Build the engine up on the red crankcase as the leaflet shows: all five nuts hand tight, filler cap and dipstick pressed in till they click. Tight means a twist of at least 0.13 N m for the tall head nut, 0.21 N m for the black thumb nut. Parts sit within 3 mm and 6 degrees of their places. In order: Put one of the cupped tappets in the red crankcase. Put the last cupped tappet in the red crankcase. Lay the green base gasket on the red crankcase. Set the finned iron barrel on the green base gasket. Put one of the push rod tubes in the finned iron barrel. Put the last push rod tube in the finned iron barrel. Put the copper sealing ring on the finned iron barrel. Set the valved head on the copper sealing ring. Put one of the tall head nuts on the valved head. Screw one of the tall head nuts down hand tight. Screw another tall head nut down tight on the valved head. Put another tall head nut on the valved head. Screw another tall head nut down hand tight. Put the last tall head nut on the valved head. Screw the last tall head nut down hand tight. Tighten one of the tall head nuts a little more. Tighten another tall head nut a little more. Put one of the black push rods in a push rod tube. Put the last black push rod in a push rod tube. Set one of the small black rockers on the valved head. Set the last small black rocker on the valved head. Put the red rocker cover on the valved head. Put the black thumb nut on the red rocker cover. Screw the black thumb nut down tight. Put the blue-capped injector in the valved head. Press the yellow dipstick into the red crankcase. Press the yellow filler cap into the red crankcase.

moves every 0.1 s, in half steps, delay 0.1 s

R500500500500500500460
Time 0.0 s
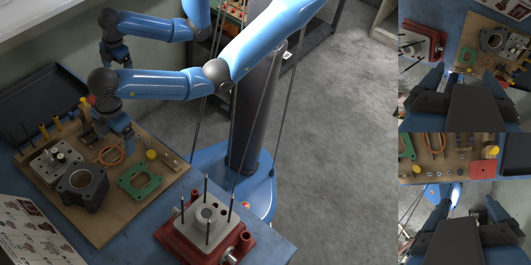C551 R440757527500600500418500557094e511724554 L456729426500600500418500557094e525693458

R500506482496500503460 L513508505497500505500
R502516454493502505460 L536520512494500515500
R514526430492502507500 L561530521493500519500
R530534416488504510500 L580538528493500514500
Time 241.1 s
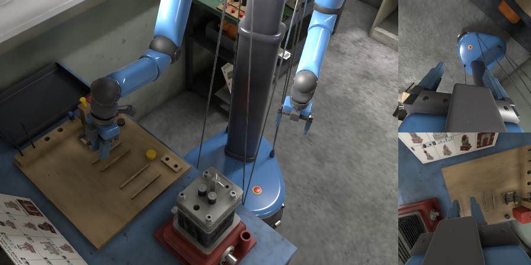C551 R435750434478596483431497572028e484716512 L599791495500600500406500535094e624708567

R412510556494508508500
R410510557494510508500
R410510557493510510500
R411510555493508510500
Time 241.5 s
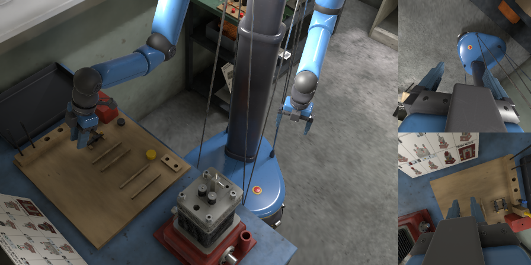C551 R418752444472594480436497576028e481717517 L599791495500600500406500535094e624708567

R412508553493508510500
R413508554493510510500
R413508554491510509500
R412510556493510510500
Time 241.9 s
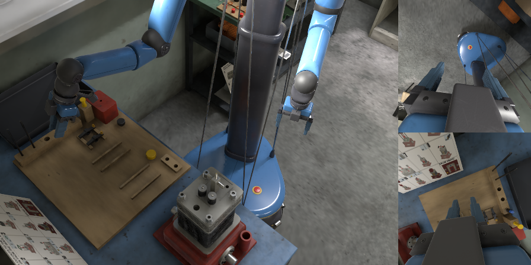C551 R396754458463590476442498581028e475718524 L599791495500600500406500535094e624708567

R411508555493510510500
R412508553493510510500
R412508556493510510500
R415510555493510510500
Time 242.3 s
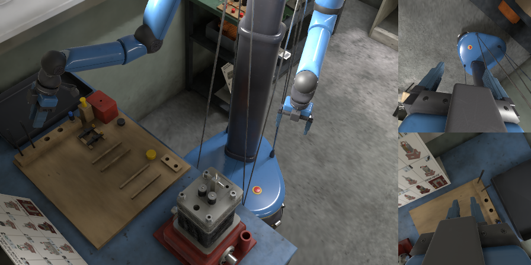C551 R376756469456586474448499586028e468716528 L599791495500600500406500535094e624708567

R417512552493508510500
R424518546494508508500
R449524532495506504500
R477530515
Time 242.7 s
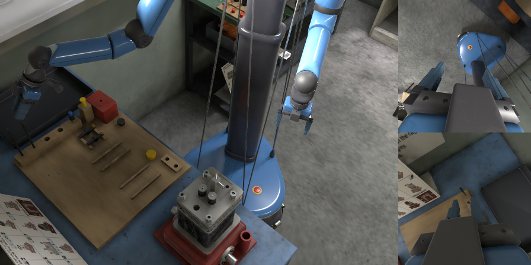C551 R361760478450582473453500588028e462714529 L599791495500600500406500535094e624708567

R494526503
R500516500
R503508499
R501504498
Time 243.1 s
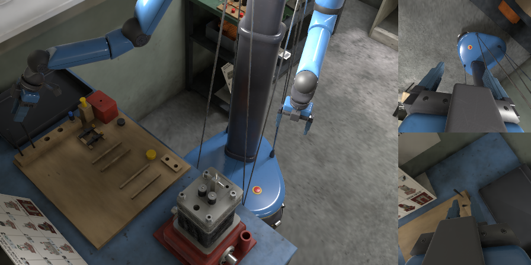C551 R359765479450582473453500588028e460713530 L599791495500600500406500535094e624708567

R500502500
hold
hold
R502502501
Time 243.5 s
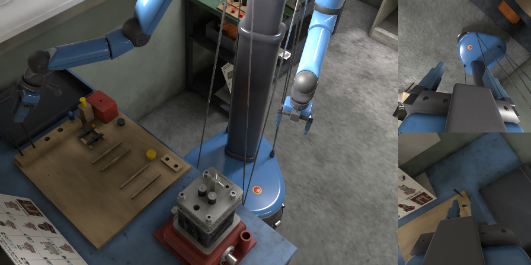C551 R359765479450582473453500588028e460713530 L599791495500600500406500535094e624708567

hold
hold
R500498500
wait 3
R505510496501500503500
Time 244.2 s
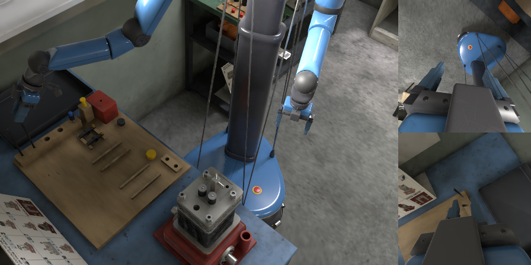C551 R359765479450582473453500588028e460713530 L599791495500600500406500535094e624708567

R507520490503500504500
R506530492503500504500
R502530496
R502520501
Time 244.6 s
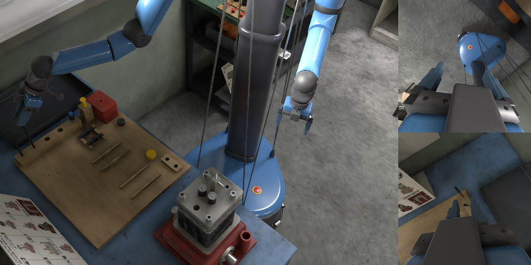C551 R360770478448581474453498588028e461713529 L599791495500600500406500535094e624708567

hold
hold
R500498500500500500472
hold
R500500500
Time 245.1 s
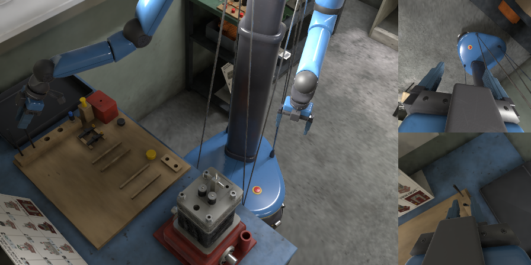C551 R360772478448581474453498588028e461713529 L599791495500600500406500535094e624708567

hold
hold
hold
hold
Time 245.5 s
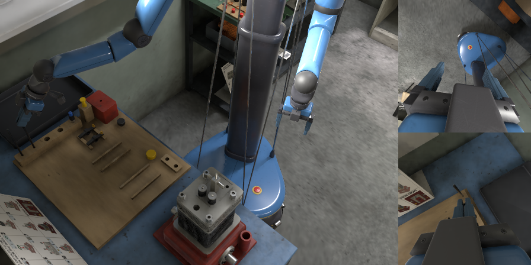C551 R360772478448581474453498588005e461713529 L599791495500600500406500535094e624708567

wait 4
R500470500
R504442500
R523432494
R550438486500498500500
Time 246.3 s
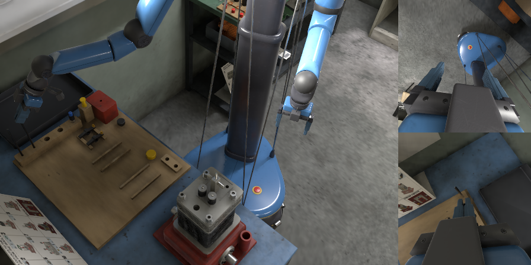C551 R360766478448581474453498588005e462714530 L599791495500600500406500535094e624708567

R576448479500496500500
R594454475500494500500
R599458475500494500500
R599460475500494500500
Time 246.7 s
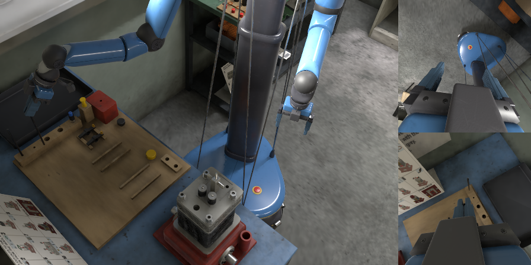C551 R378752474448581473451498587005e477721533 L599791495500600500406500535094e624708567

R598460472499494497500
R598460472499494497500
R600458473500496500500
R600458473500496500500
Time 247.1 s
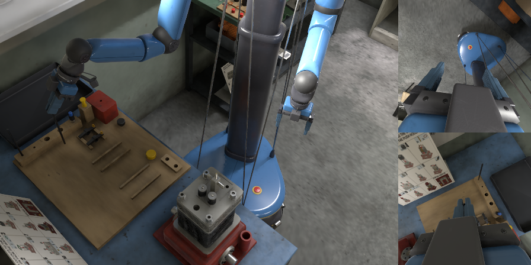C551 R397745469450581470447498585005e485723535 L599791495500600500406500535094e624708567

R600458473500494500500
R600458473498494499500
R600460473499494497500
R598458472501494498500
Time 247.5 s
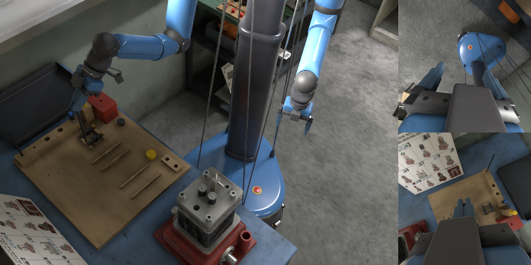C551 R422734464451581468444499583005e494725537 L599791495500600500406500535094e624708567

R598458472500494500500
R600460473500494500500
R601460471500494500500
R599458470498494499500
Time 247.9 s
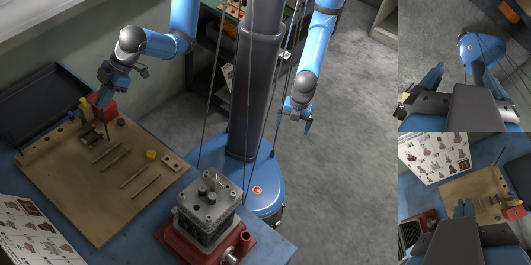C551 R444725458452581466441498580005e498726536 L599791495500600500406500535094e624708567

R599458470498494499500
R600458468498492499500
R599458466495490502500
R598458463489490503500
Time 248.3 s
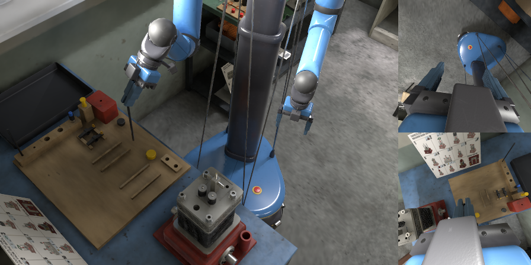C551 R463717453454581464437499578005e501725531 L599791495500600500406500535094e624708567

R599460461488490505500
R599460461488488505500
R599462461489488503500
R598462459490488502500
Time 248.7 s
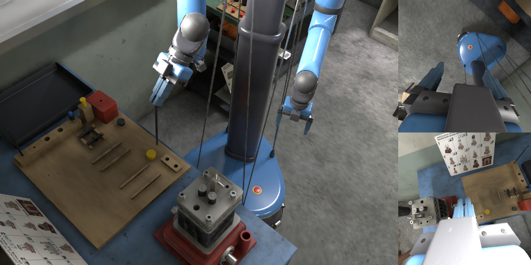C551 R487707445454575452431504572005e509723524 L599791495500600500406500535094e624708567

R597464456490488502500
R596466453491490500500
R595470448494492499500
R590474443496494498500
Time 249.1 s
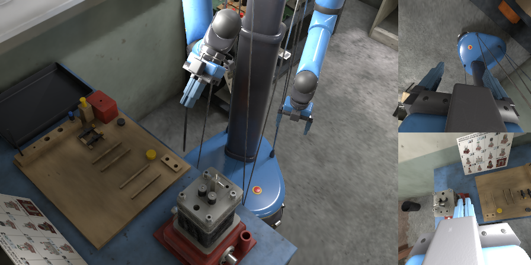C551 R509699435458571444425508566005e518718515 L599791495500600500406500535094e624708567

R582484432504496497500
R570496421508498497500
R557508412511500497500
R546516411511500497500
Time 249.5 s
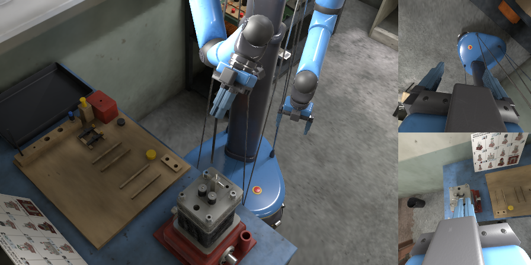C551 R526697420459574446424506565005e527709501 L599791495500600500406500535094e624708567

R529520427511500497500
R513524448512500495500
R501520471512502495500
R495514488511502497500
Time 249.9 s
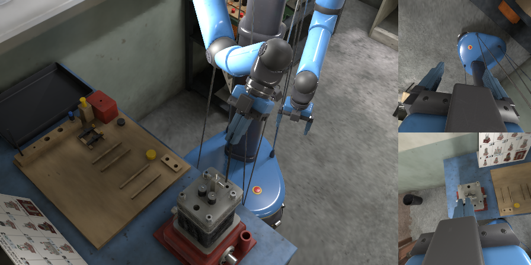C551 R533701407461579453425502566005e530702494 L599791495500600500406500535094e624708567

R495510497505502498500
R496506498
hold
hold
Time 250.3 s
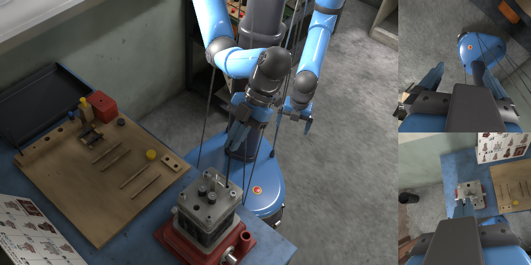C551 R532704405461582457426500567005e529700492 L599791495500600500406500535094e624708567

hold
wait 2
R503506504
R504512505
R505514503
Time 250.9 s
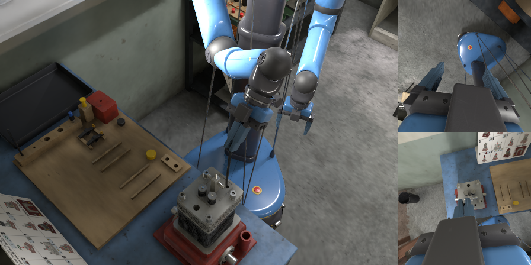C551 R532705405461582457426500567005e529701492 L599791495500600500406500535094e624708567

R502512501
R500512500
R500516500
R500534500
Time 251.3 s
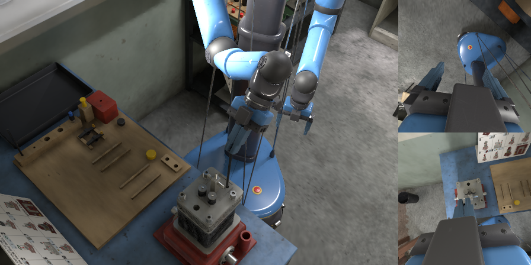C551 R532707405461582457426500567005e529702493 L599791495500600500406500535094e624708567

R500554500
R499572502
R499584502
R500590500
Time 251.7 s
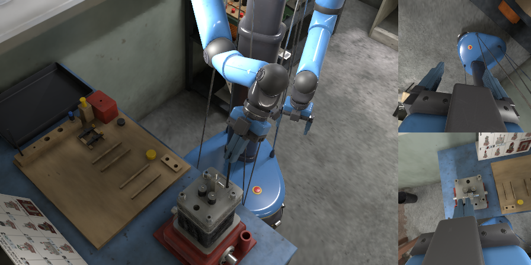C551 R532719405461582457426500567005e528705497 L599791495500600500406500535094e624708567

R500588500
R500578500
R500566500
R500548500
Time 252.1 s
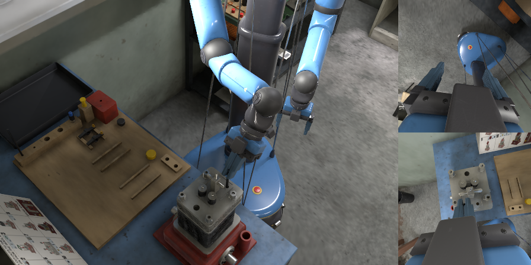C551 R533739405461582457426500567005e525710503 L599791495500600500406500535094e624708567

R500528500
R500512500
hold
hold
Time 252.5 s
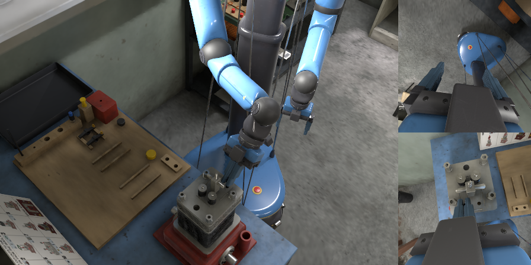C551 R533745405461581457426500567005e525711503 L599791495500600500406500535094e624708567

R497500501501500498512
hold
hold
hold
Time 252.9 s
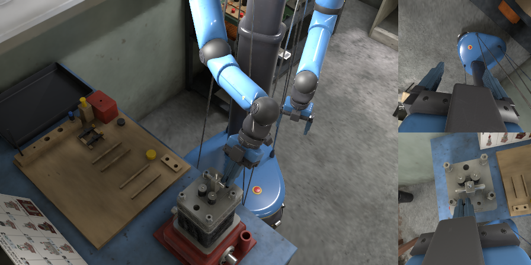C551 R533745406462582457426501567006e525711503 L599791495500600500406500535094e624708567

hold
hold
hold
hold
hold
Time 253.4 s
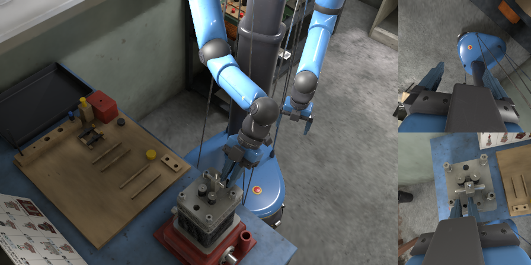C551 R532745406462582457426500567017e525711503 L599791495500600500406500535094e624708567

hold
R503500499
hold
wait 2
R508476511
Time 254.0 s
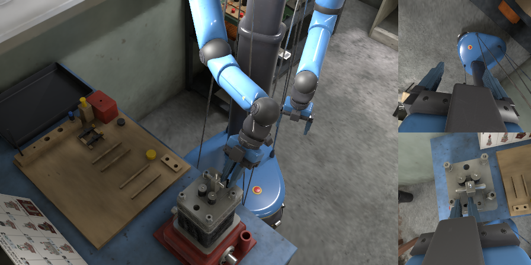C551 R533745405462582457426500567017e525711503 L599791495500600500406500535094e624708567

R511458526499500502510
R484468548499502502500
R448490565500504500500
R423504570500506500500
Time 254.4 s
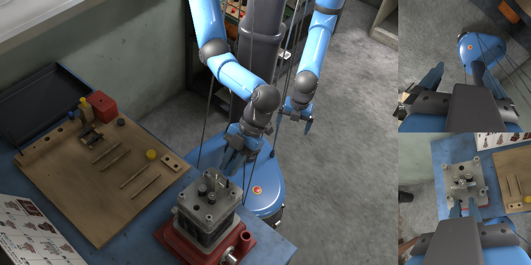C551 R529739415461582457427501568027e522715510 L599791495500600500406500535094e624708567

R410510566502506501500
R403512556502504501500
R401512548500504500500
R399512542
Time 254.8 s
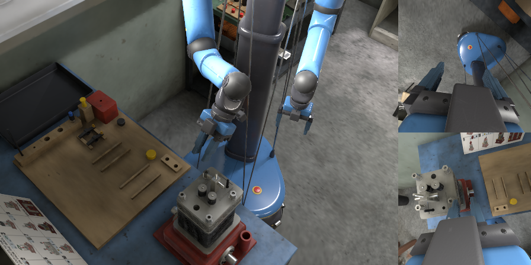C551 R508741427460582459429501570027e512722523 L599791495500600500406500535094e624708567

R398510540501504503500
R397510539501506503500
R396512536500508500500
R395512533500508500500
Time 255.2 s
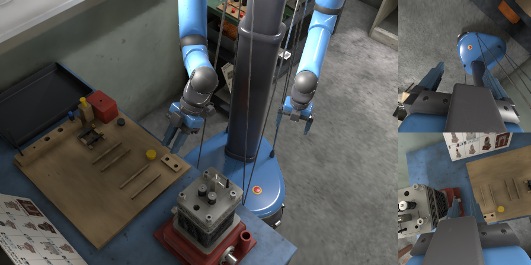C551 R485744435458582460432500573027e506725532 L599791495500600500406500535094e624708567

R395510533500508500500
R397510534500508500500
R396510532499508502500
R394510531501508503500
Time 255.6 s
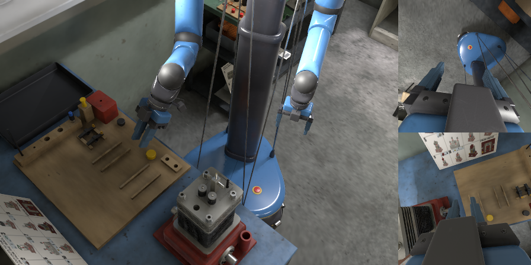C551 R465746441457582462435501576027e503726536 L599791495500600500406500535094e624708567

R396510532502506501500
R397510530500506500500
R395512529500506500500
R393510528499506502500
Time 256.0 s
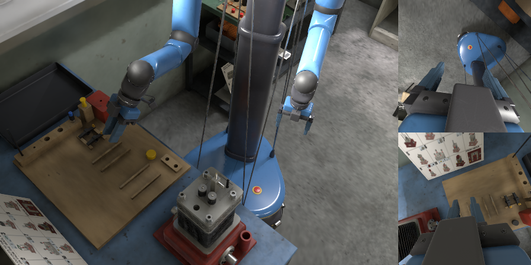C551 R442748447455582465439500579027e499726537 L599791495500600500406500535094e624708567

R393510528499506502500
R395510529500506500500
R395510529502506501500
R396510527501506503500
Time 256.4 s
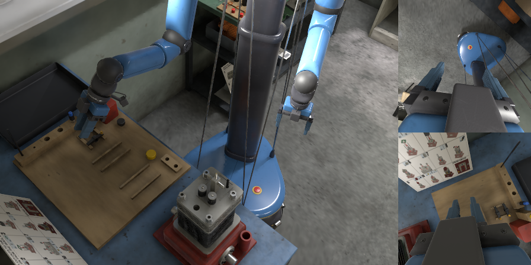C551 R415751454453582467443500582027e490724533 L599791495500600500406500535094e624708567

R396510527500506500500
R395510529500506500500
R395510529500506500500
R395510529500506500500
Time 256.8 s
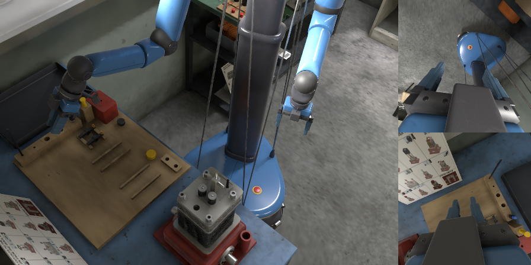C551 R395754459452582469446500584027e482722530 L599791495500600500406500535094e624708567

R394508526499506502500
R396508527501506503500
R396510527502506501500
R396510527500506500500
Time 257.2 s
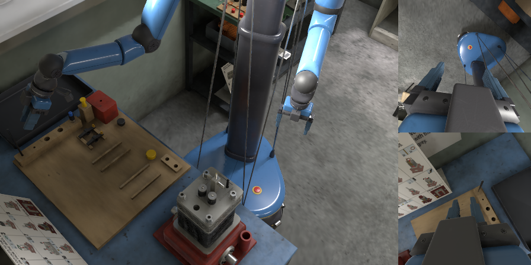C551 R368756465450582472450500587027e464713525 L599791495500600500406500535094e624708567

R403514526500506500500
R430524518500504500500
R459532510
R483528502
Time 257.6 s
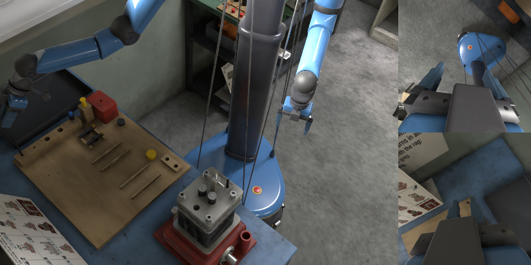C551 R352761469450582473453500588027e453706523 L599791495500600500406500535094e624708567

R498518499
R504510497
R501506498
hold
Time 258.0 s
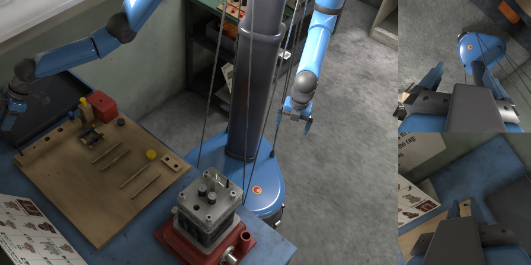C551 R351765469450582473453500588027e450703522 L599791495500600500406500535094e624708567

hold
hold
R503500499
R503500499
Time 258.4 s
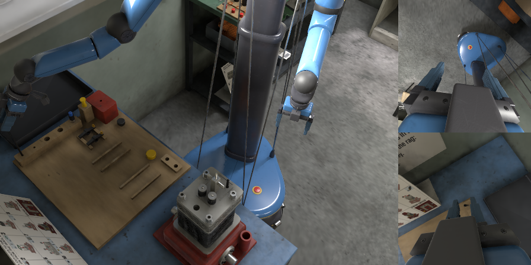C551 R351765469450582473453500588027e450703522 L599791495500600500406500535094e624708567

hold
hold
R503512499501502503500
R504524500503502504500
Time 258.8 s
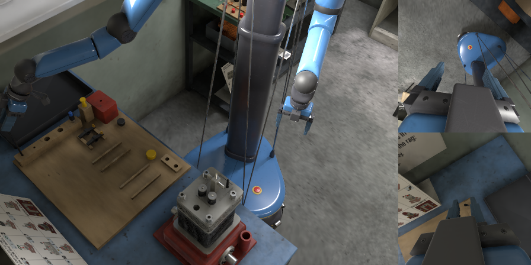C551 R351765469449582473453500588027e450703522 L599791495500600500406500535094e624708567

R504532500
R500530500
R500518500
hold
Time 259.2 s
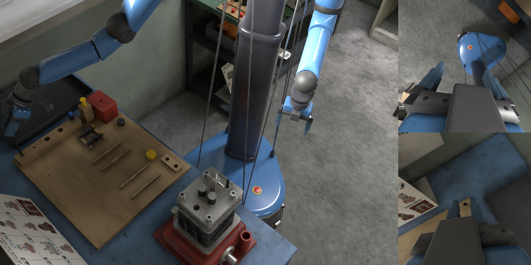C551 R352772469448581474453498588027e450702521 L599791495500600500406500535094e624708567

R502500501
R502500501500500500472
hold
hold
hold
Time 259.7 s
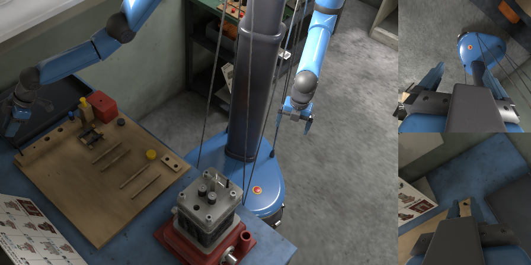C551 R352772469448581474453498588027e450702521 L599791495500600500406500535094e624708567

hold
hold
hold
hold
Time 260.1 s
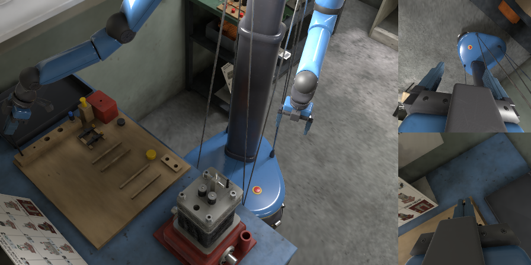C551 R352772469448581474453498588005e450702521 L599791495500600500406500535094e624708567

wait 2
R500470500
R504442497
R524434492500498500500
R551440484500494500500
